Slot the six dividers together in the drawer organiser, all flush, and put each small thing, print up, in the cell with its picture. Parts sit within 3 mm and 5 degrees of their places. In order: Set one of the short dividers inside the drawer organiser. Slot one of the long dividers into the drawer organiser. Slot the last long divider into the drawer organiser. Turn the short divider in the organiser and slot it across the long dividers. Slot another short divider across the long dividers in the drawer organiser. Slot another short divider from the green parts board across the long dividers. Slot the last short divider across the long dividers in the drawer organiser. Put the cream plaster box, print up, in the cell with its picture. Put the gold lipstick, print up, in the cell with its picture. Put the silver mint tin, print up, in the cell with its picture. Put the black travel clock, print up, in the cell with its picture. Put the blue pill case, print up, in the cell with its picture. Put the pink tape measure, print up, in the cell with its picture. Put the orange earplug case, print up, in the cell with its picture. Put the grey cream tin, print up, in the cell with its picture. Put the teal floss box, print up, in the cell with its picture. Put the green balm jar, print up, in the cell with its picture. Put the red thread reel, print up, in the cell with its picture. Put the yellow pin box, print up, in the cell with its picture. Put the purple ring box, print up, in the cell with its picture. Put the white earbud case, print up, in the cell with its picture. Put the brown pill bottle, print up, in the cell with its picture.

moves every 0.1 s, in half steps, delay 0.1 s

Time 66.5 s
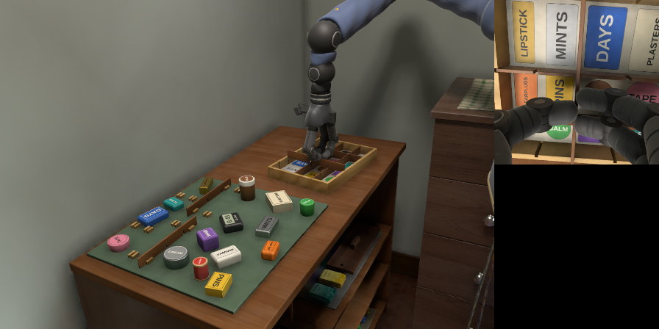C524 R548637558497600499565503576000t500490659i515509661m485509661e629510620

R500498498
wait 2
R502500498
R502504500
R502508500
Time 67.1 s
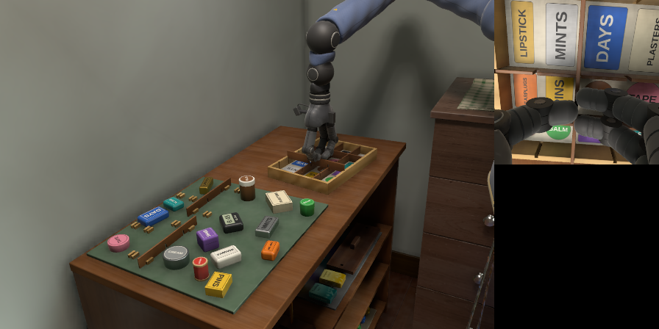C524 R547638558498600499565503576000t500490659i515509661m485509661e628510620

R500508498
R501508496
R502508498
R502510498
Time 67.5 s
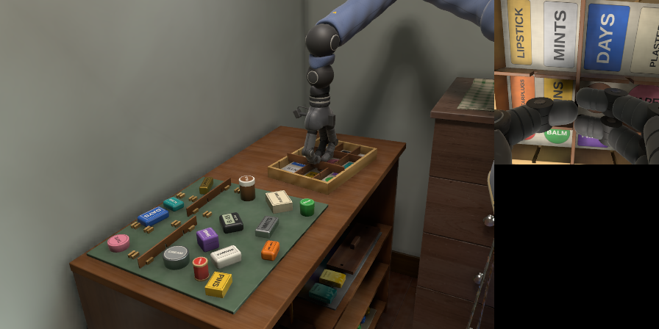C524 R547640559498600499565503576000t500490659i515509661m485509661e628512620

R500508498e505520507
R500508498e505530509
R502508498e508532511
R502506498e507524509
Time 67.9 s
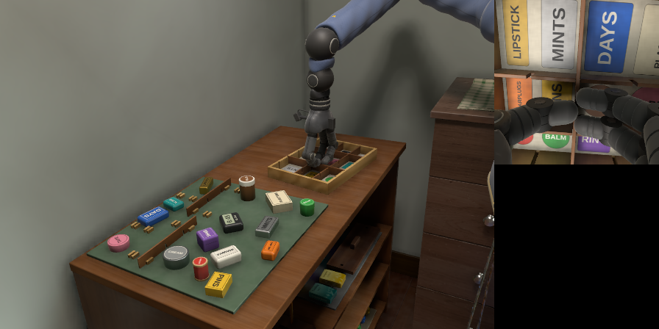C524 R547642559498600498565503576000t500490659i515509661m485509661e627515621

Re507512505
R502496498
hold
hold
